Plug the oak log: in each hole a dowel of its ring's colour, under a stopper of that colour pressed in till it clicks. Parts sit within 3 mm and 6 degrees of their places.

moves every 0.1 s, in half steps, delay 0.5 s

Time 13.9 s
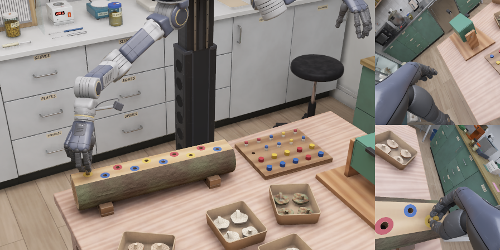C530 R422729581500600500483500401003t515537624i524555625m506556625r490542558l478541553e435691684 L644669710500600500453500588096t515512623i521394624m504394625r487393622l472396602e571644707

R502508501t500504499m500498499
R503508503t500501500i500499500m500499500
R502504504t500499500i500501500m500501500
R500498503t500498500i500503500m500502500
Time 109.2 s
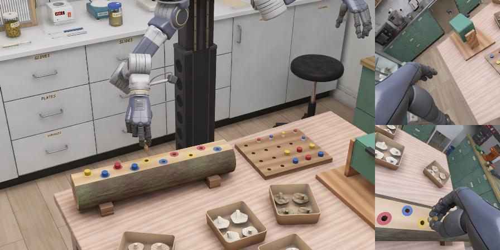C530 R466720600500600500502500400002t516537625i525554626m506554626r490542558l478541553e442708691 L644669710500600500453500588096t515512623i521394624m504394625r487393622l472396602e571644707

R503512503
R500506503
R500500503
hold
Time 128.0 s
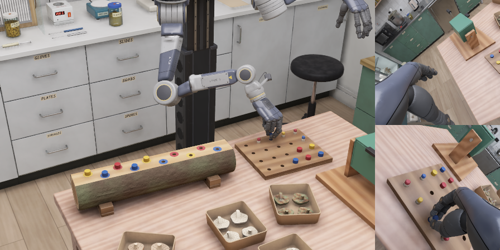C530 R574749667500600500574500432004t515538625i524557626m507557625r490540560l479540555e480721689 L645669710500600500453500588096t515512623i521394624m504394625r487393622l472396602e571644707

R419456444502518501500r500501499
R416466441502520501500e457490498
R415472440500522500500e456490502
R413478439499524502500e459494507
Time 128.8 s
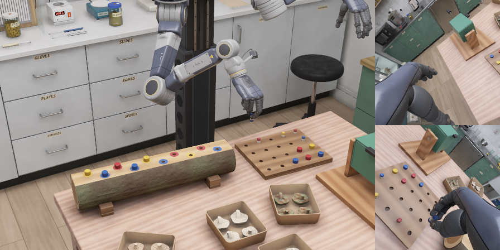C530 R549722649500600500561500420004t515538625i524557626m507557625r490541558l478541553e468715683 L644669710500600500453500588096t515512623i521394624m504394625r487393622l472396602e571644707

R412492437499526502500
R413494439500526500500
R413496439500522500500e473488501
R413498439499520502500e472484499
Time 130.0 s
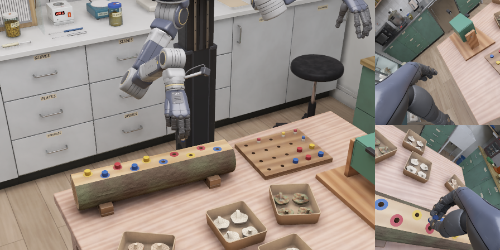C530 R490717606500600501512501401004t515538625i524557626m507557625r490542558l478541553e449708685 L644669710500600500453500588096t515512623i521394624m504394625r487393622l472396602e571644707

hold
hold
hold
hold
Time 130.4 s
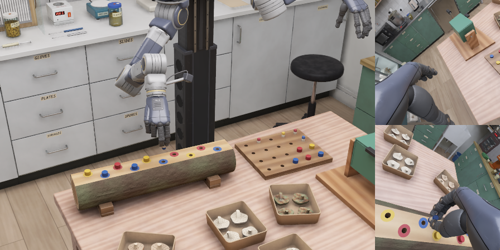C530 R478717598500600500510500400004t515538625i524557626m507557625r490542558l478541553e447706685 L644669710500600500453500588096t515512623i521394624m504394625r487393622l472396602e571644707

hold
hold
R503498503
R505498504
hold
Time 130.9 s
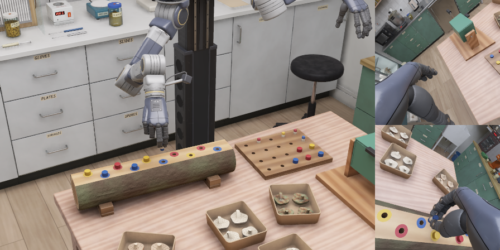C530 R478717598500600500510500400004t515538625i524557626m507557625r490542558l478541553e447706685 L644669710500600500453500588096t515512623i521394624m504394625r488393622l472396602e571644707

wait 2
R500516503
R502534501
R503538503
R500534503
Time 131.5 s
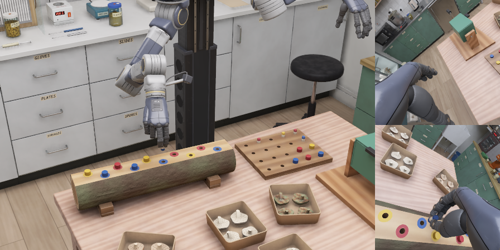C530 R479717598500600500510500400004t515538625i524557626m507557625r490542558l478541553e447706685 L644669710500600500453500588096t515512623i521394624m504394625r487393622l472396602e571644707

R500526503
R502520504
R502516504
R500512503
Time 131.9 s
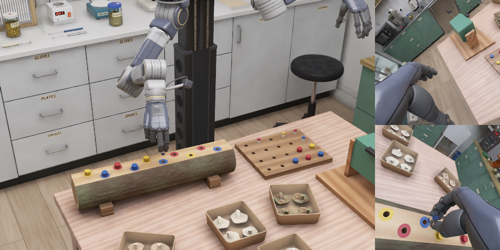C530 R479723598500600500510500400004t515538625i524557626m507557625r490542558l478541553e448709687 L644669710500600500453500588096t515512623i521394624m504394625r487393622l472396602e571644707

hold
hold
hold
R502504501
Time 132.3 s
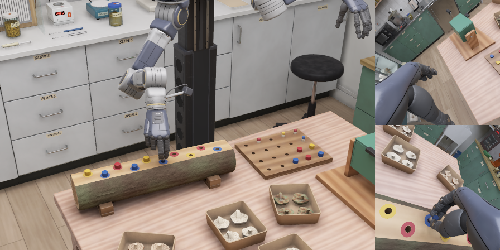C530 R479729598500600500510500400004t515538625i524557626m507557625r490542558l478541553e449712689 L644669710500600500453500588096t515512623i521394624m504394625r487393622l472396602e571644707

R502508501t501505499i499496499m500498499r500501500
R502508504t500502500i500499500m500499500r500501500
Rt500499500i500501500m500501500r500499500
Rt500498500i500502500m500502500r500499500
R500490503t500497500i500504500m500504500
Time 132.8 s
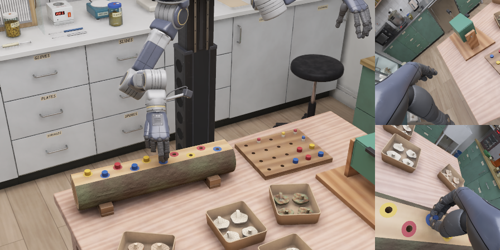C530 R479730598500600500510500400004t515538625i524557626m507557625r490542558l478541553e449712690 L644669710500600500453500588096t515512623i521394624m504394625r487393622l472396602e571644707

R503476503t500497500i500504500m500504500
R512462505t500497500r500500502l500500501e493482484
R538462514500498500500t500493500i500505500m500505500r500500503e500484482
R568468522500496500500m500503500r500500504l501498503e514490480
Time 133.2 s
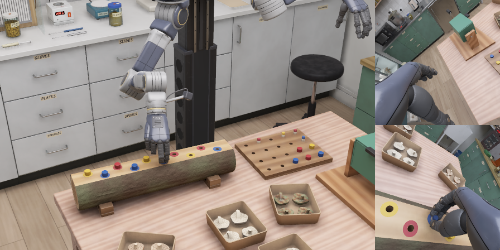C530 R479732598500600500510500400006t515537625i524558626m507558625r490541558l478541553e450713690 L644669710500600500453500588096t515512623i521394624m504394625r487393622l472396602e571644707

R589480529500494500500t500496499m500502500r500500504l501498503e525498480
R597492531500492500500l501498503e530502481
R600498531500488500500r500500502l500500502e533502480
R599498529500484500500r500500502l500500502e533498480
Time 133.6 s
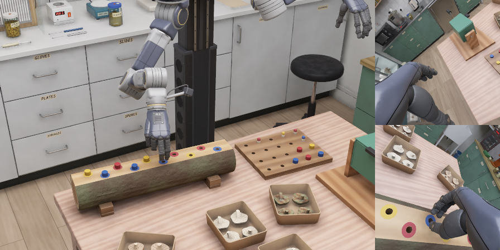C530 R481726599500600500510500400014t515533625i524562626m507563625r490541559l478541553e449710688 L644669710500600500453500588096t515512623i521394624m504394625r487393622l472396602e571644707

R599500529500482500500e534496479
R597500531500482500500r500500502l500500502e537496479
R599500532500480500500r500499501e538494477
R600502531500478500500e539492479
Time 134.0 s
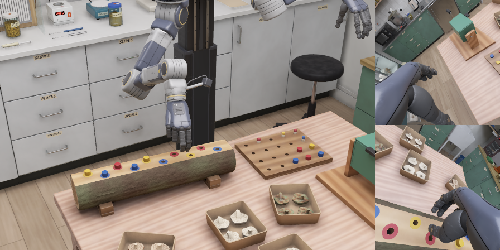C530 R501723604500600500515500401022t515528624i524566626m507565625r490541563l479538557e455710683 L644669710500600500453500588096t515512623i521394624m504394625r487393622l472396602e571644707

R599504529500478497500e542492478
R599504529500478497500e544490480
R596508530500476500500e547488479
R596510530500478500500e550488482
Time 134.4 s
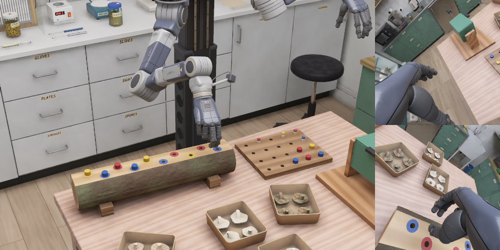C530 R523723611499600500529500404023t515528624i524566626m507565625r490541566l479539559e463709679 L644669710500600500453500588096t515512623i521394624m504394625r487393622l472396602e571644707

R596512530500480500500e551488483
R597514531498480499500e554488486
R596520530498482499500e556490490
R593526530498484499500e558490494
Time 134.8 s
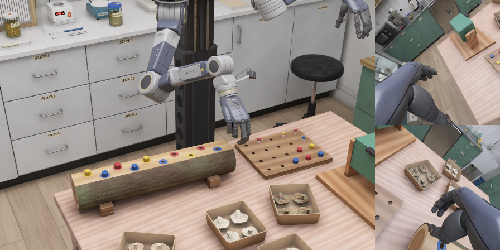C530 R545724617500600500545500411023t515528624i524566626m507565625r490540566l479539560e473707674 L644669710500600500453500588096t515512623i521394624m504394625r488393622l472396602e571644707

R589536529500486500500
R583544526500490500500
R567554520500494497500
R548558515500496497500
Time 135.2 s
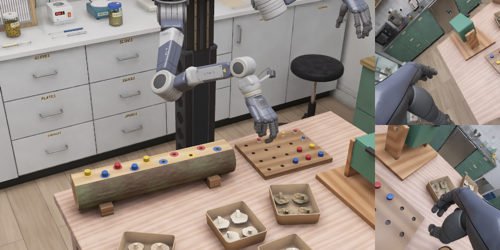C530 R567728623499600500558500419023t515528624i524566626m507565625r490540566l479539560e485704671 L644669710500600500453500588096t515512623i521394624m504394625r487393622l472396602e571644707

R523550510
R505536504
R499520502
hold
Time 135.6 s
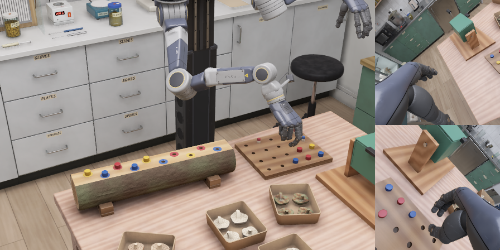C530 R586737628499600500566501425023t515528624i524566626m507565625r490540566l479539560e497704672 L645669710500600500453500588096t515512623i521394624m504394625r488393622l472396602e571644707

hold
hold
hold
hold
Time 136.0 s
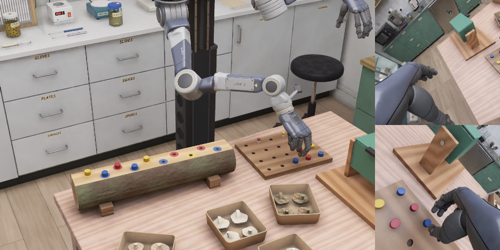C530 R591747630500600500567500426023t515528624i524566626m507565625r490540566l479539560e499706674 L645669710500600500453500588096t515512623i521394624m504394625r487393622l472396602e571644707

R494498500
hold
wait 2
R499516502
R497534503t500503500i500494499m500496500
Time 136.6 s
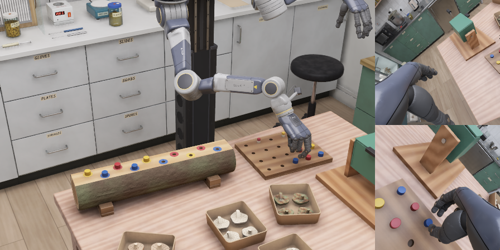C530 R591748630500600500567500426023t515528624i524566626m507565625r490540566l479539560e499706674 L645669710500600500453500588096t515512623i521394624m504394625r488393622l472396602e571644707

R499534504t500504500i500493499m500495500e500504503
R500524503i500494500m500495500
R499512502t500503500i500496500m500495500
Rt500499500i500495500m500497500
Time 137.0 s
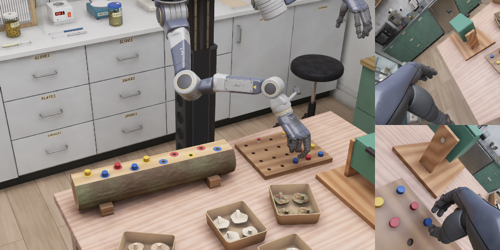C530 R591749629500600500567500426023t515528624i524566626m507565625r490540566l479539560e499707675 L645669710500600500453500588096t515512623i521394624m504394625r487393622l472396602e571644707

Rt500502499i499499499m500499499
R499502502t501507498i499498499m499498498r500500498l500501498
Rt501508498r500500497l501500497
R499498502l501501497
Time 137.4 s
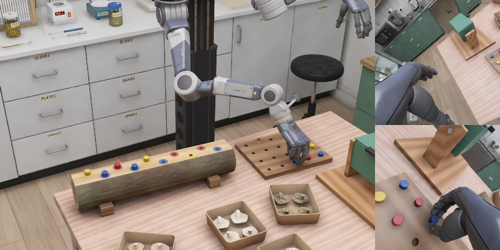C530 R591755630500600500567500426013t515531624i524559626m507560626r490540566l479539560e499708675 L645669710500600500453500588096t515512623i521394624m504394625r487393622l472396602e571644707

R499486502r500500497l501501497
R499468502t500505499i499497499r500500497
R497442500l500500498
R490420499r499500497l500500498
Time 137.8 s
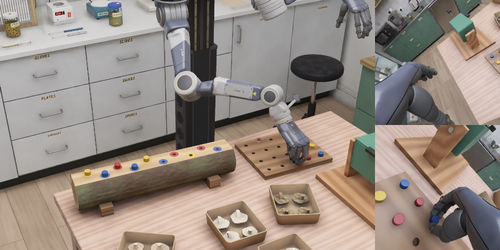C530 R591755630500600500567500426012t515532624i524558625m506559625r491540564l479539558e499708676 L645669710500600500453500588096t515512623i521394624m504394625r488393622l472396602e571644707

R468412494500502500500
R447414488500504500500e469480478
R428426480500508500500t501506499i500496499r500501499l500501499e455486482
R413442475500512500500e450496491
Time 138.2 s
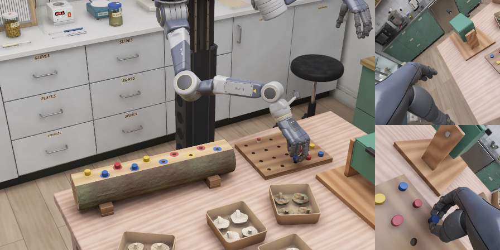C530 R591748630500600500567500426012t515532624i523558625m506559625r491540561l479540555e498706674 L645669710500600500453500588096t515512623i521394624m504394625r487393622l472396602e571644708

R404456473500516500500e446502498
R400466475502518501500r500502499e446504501
R399472474502520501500e446506504
R397478472500522500500e448506508
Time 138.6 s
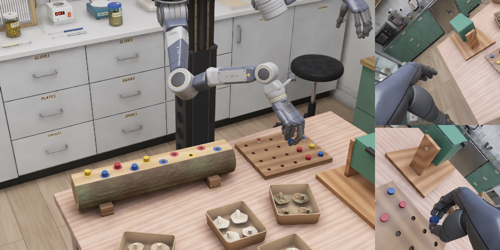C530 R580730627500600500564500423012t515532624i523558625m506559625r490540558l479540553e491703670 L645669710500600500453500588096t515512623i521394624m504394625r487393622l472396602e571644707

R397484472499522502500
R397486472500522503500t500505499i499497499m501498500
R397488472502524501500t500504499i499498499r500500501
R397490472500524500500m500498500l500500501
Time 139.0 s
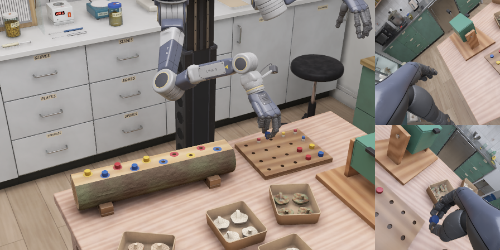C530 R558722620500600500553500415012t515532624i524558625m506560625r490542557l478541552e478704671 L644669710500600500453500588096t515512623i521394624m504394625r487393622l472396602e571644707

R397494472500522500500r500499502e456502518
R397494472500522500500e457498516
R397496472499520502500e462500517
R397498472500518503500e464500517
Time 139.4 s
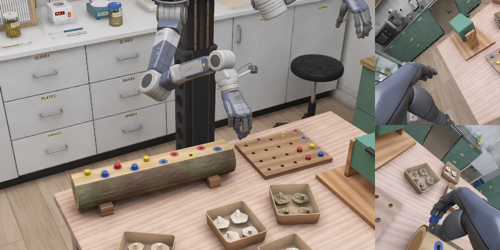C530 R535719614500600500537500407012t514532624i524558625m507560625r490542558l478541552e467707675 L644669710500600500453500588096t515512623i521394624m504394625r488393622l472396602e571644707

R397498472502516501500e466498515
R399496474500512500500e467498517
R405498476499508502500e470496514
R415498477499506502500e475492510
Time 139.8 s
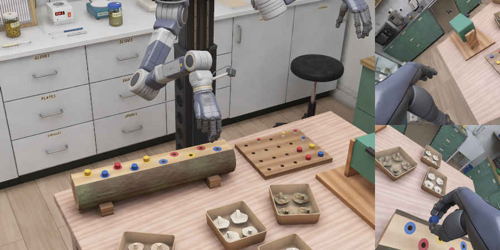C530 R512718607500600500521500402012t514532624i523558625m506560626r490541559l478541553e458708680 L644669710500600500453500588096t515512623i521394624m504394625r488393622l472396602e571644707

R438498483e482492506
R458498490
R480500499
R496500502
